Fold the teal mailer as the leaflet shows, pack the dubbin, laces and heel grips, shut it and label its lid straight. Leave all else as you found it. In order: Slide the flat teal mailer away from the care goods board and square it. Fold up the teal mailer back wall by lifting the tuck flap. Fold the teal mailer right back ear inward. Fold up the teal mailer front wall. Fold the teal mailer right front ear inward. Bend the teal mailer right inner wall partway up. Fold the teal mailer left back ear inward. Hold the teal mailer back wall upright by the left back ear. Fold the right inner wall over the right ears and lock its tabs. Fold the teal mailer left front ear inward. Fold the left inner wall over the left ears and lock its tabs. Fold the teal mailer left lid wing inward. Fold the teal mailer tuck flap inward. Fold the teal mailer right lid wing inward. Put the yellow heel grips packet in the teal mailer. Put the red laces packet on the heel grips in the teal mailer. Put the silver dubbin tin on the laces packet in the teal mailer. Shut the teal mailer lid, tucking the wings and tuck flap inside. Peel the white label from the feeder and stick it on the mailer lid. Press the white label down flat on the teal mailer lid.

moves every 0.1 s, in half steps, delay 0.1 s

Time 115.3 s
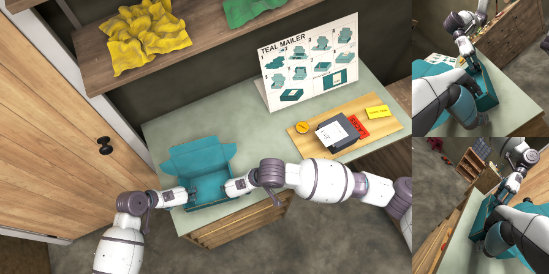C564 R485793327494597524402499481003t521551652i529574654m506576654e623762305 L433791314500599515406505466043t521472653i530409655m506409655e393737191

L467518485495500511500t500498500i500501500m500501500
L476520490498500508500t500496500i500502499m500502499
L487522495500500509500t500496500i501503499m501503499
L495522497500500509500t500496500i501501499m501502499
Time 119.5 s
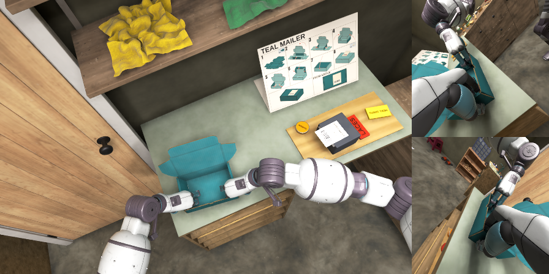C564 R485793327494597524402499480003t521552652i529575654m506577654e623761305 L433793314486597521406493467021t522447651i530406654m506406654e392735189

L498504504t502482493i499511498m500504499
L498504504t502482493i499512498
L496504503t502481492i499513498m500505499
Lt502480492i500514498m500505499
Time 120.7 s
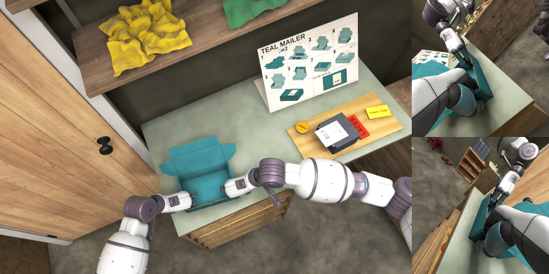C564 R485793327494597524402499480003t521552652i529574654m506577654e623761305 L431793313486597521406493467005t522440650i530416653m506413653e392735188

L496502503499500497500t502481491i500509498
L485502499501502494500m500503499
L477502497504504488500t502481492i499511498m500505499
L473502495505504482500t502483493i499513497
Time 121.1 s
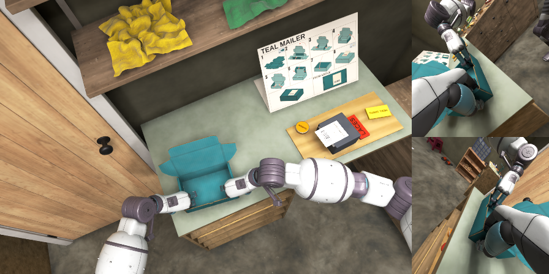C564 R485793327494597524402499480003t521552652i529575654m506577654e623761305 L430793313492597522405499469004t522436649i530412654m506410654e392735187

L471504494507506477500t502486494m500509498
L472504497509506473500i500517496
L474504498511506470500t501489495m500511497
L478502500510506471500e505514491
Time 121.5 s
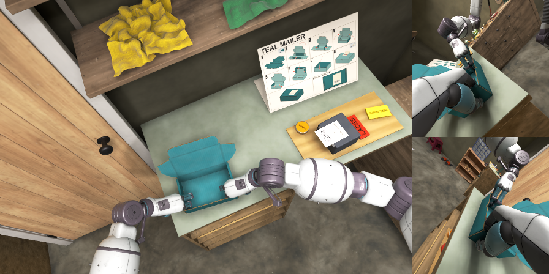C564 R485793327493597524402498480003t521552651i529575654m506578654e623761305 L429794312512595528405520475004t523433649i530410655m506408654e393738184

L486502502503502490500i499519495m500512496
L495500504494494515500t502487493i499517496m500510497
L504496505488490532500
L508498506488490537500
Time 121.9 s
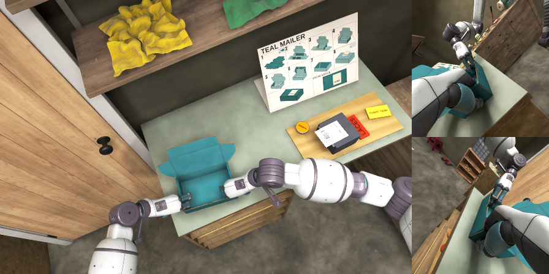C564 R484793327493597524402498480003t521552651i529575654m506577654e622762305 L429794312505597526405512472004t522434649i530411655m506409654e392736184

L506500505492492525500m500509498
L502500505496496512500t502484492i500515496m500508498
hold
hold
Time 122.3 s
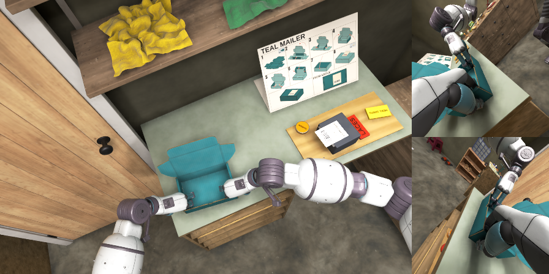C564 R484793327494597524402498480003t521552651i529575654m506577654e622762305 L429793312493597522405500469004t522436650i530412654m506410654e392734186

L500502504500498500500
R508526502
R508514502 L503500504
R506504501t503517493i500488496m500494498 Lt503482491i500513497m500506499
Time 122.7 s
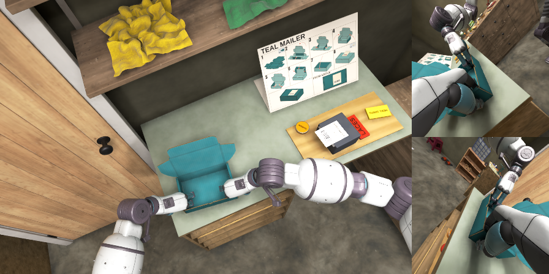C564 R485793327494597524402499480004t521552651i529575654m506578654e623761305 L429793313493597522405500469004t522436650i530412654m506410654e392734186

R504500502t501506498i500496499m500498499
R500496500t499500500i500500499m500501500 L499500502
R496494498t499500500i500501500
R497488496499500502500t500499500 L498502499
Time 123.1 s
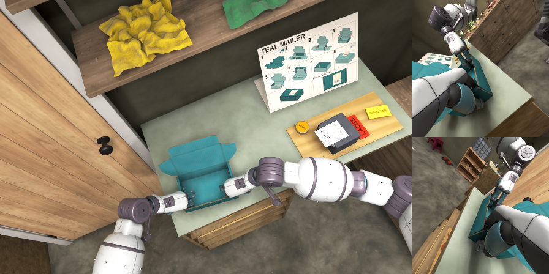C564 R485792327495597524402500481007t521550652i529577654m506579654e622761306 L430793313493597522405500469004t522436650i530412654m506410654e392734186

R499464497496498516500i500501500m500501499
R503438499493496530500t500498499i500502500m500503500
R506422501490496537500t500490500i500507500m500508500
R501426503490496537500t500495501i501501501m500502501 Lt503481490
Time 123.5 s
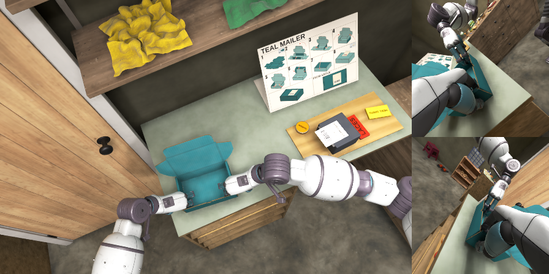C564 R484779327475595519404479479018t521544652i529581654m506584654e628761304 L430793313493597522405500469004t522436650i530412654m506411654e392734186

R469444509488496532500t500495501i501497500m500501500
R432466514485498524500t500497501i500496500m500501500
R409480516486500518500i500495500
R406486517486500518500i500496500
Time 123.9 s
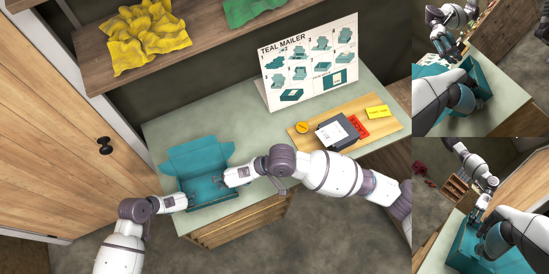C564 R473772329461592511409464480020t521541653i530578654m506585654e622764303 L430793313492597522405500469004t522436650i530412654m506410654e392734186

R409492511486500518500i500496500
R412496509486500518500i500495500
R411502503486502518500i500496500
R407508502486502518500i500495500
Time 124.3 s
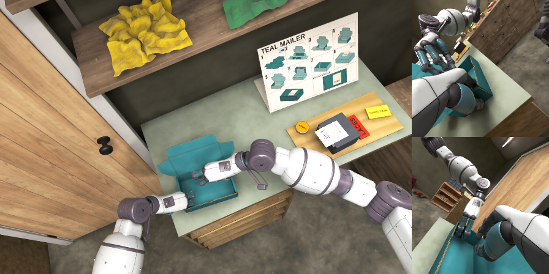C564 R454770330451587501414451484018t521540653i530572655m506586654e606767302 L430793313492597522405500469004t522436650i530412654m506411654e392734186

R403512497488502519500i500495500e421520479
R400512493490502520500i500495500
R399516491490502520500
R404520489491502518500t501511497i500494497m500497499
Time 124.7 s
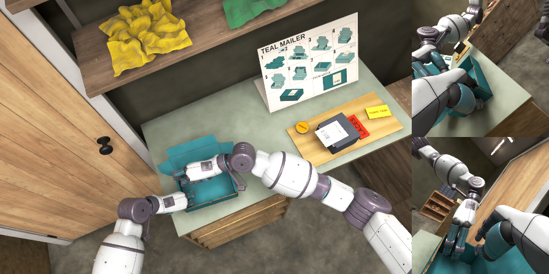C564 R431772329439579494422438490015t521540653i530566655m506586654e588771297 L430793313492597522405500469004t522436650i530412654m506411654e392734186

R439514491495502511500t501501500i500498500m500499500
R475508496t500503500m500496500 Lt503480490
Rt500500501m500497501
Rm500496500
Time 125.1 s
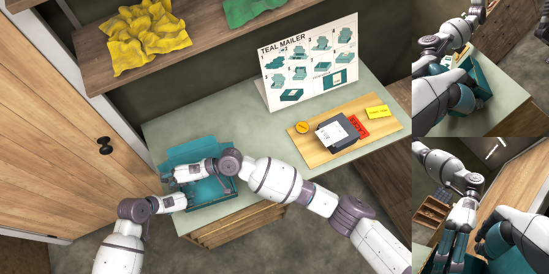C564 R425774328436577493424436492008t521545653i530565655m506582654e581773294 L430793313493597522405500469004t522436650i530412654m506410654e392734186

R503500499t500503500m500496500
Rt500504500m500495500
Rm500496500 L499502497
Rt500504500m500495500
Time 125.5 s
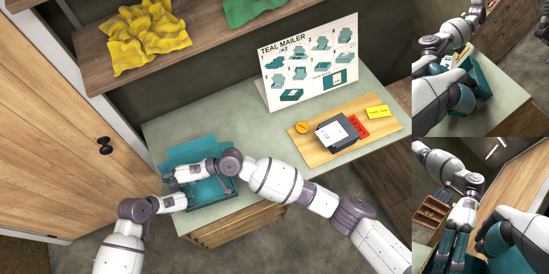C564 R426774328436577493424436492003t522548653i530565655m506577654e581773294 L429794313493597522405500469004t522435650i530412654m506410654e392734186

Rt500504500m500495500 L501500498
Rm500495500
Rm500495500
Rm500495500 L500500500
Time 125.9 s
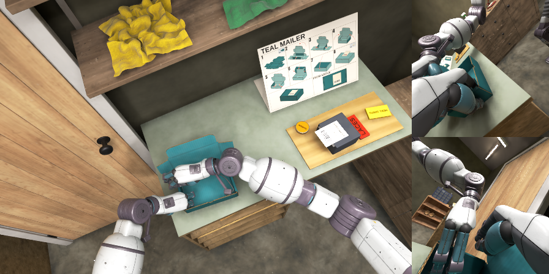C564 R426774328436577493424436492000t522550654i530566655m506570654e581773294 L430793313493597522405500469004t522435650i530412654m506410654e392734186

R499510502m500495500
R499524502500496500500m500495500
R499538502t500505499i500496499m500500499
R501544503500496500500
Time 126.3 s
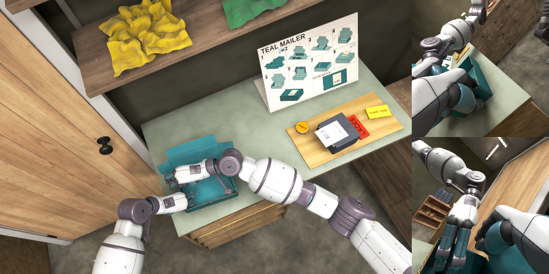C564 R425778328436577492424436490000t521550654i530566655m506566654e580774293 L430793313493597522405500469004t522435650i530412654m506410654e392734186

R502544501m500502500 L500504500
R504548502t501506498i499492497m500499500 L500508500
R505558503t502513494i499484493m500495498 L500512500
R506566505t503516492i499478491m500491496 L499516502
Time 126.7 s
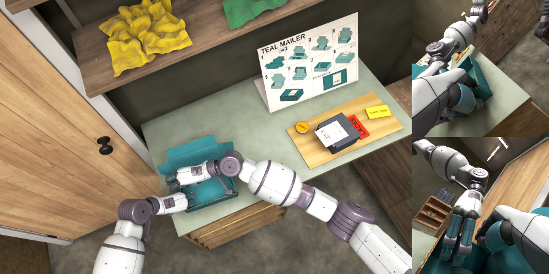C564 R426783328435576492425435489000t521566648i531572657m506569655e580776291 L430794313492597523405500468004t522435649i530412654m505410654e392734186

R505568507t503513492i499475489 L499518502t503480489
Ri497475490 L499518502
Rt502499500i494480492
Rt501493505i492486495
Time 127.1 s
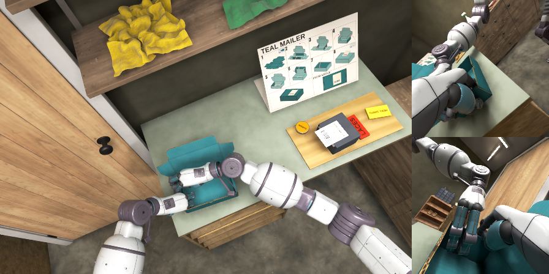C564 R427786328436576492425435489000t522582638i537561653m505567654e580778289 L430794312493597523405501468004t521435649i530411654m505410654e392735186

hold
Ri493484493
R496536507t503493505 L501514503t502490495i500507499m500504499
R495540509t504494505i496481491m502492496e499504497 L504510505t501500500i501500500m500501500
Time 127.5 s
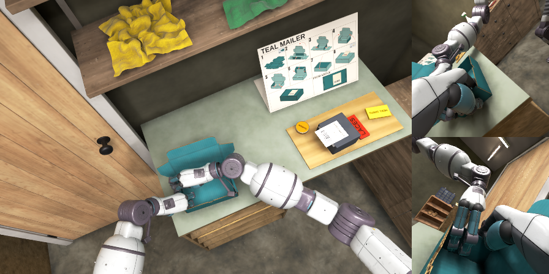C564 R427786328436576492425435489000t520582638i533564655m504567654e580778289 L430794312493597523405501468005t521435649i529411654m505410654e392735186

R497542510i496481492 L506508505t500501500i500499500m500499500
R497546510 L508504506
R495548509 L509500509i500498500m500498500
R496550507 L509498509m500499500
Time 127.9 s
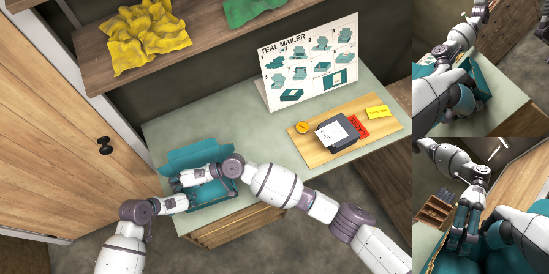C564 R427787328435576492425435489000t520583638i533565655m505568654e581778289 L431794312492597523405500468011t520441651i530410654m505409654e392735186

R496552507 L507498508i500499500m500501500
Lt502492497i500501500m500502500
Lt502490496i500502500m500503500
Lt502488495i500503500m500503500
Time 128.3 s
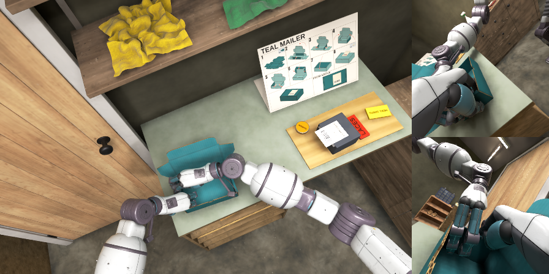C564 R427787328435576492425435489000t520583638i533566655m505568654e581778289 L432793312492597522405499468013t520444652i530411654m505411654e392735187

Lt502487494i500503500m500503500
R495532506 Lt503487494i500501500m500501500
R493496505 L504500506t503495495i500496500m500496500
R491458504 L503500504t502508498i500494500
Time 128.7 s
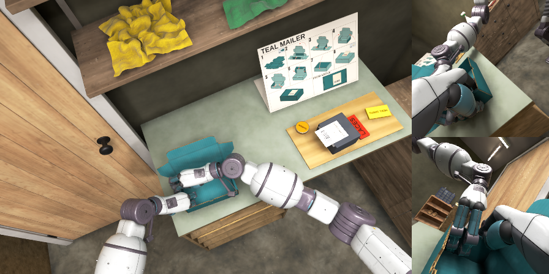C564 R427786328436577492424436489000t520581639i533564655m505567654e581777290 L432794313492597522405500468008t521440650i530411654m505412654e392735187

R490424502 L503498499t502515500i500494500
R512416502501500494500t504493505i496485493m501495497 L501498494t500526503m501499500
R552448509501506480500t502481510i497495497m501500499e550452551 L504500493t499522504i500500501m501501500
R584480521501510471500t501471512i498506500m500506501 L503484495502500492500i500502500
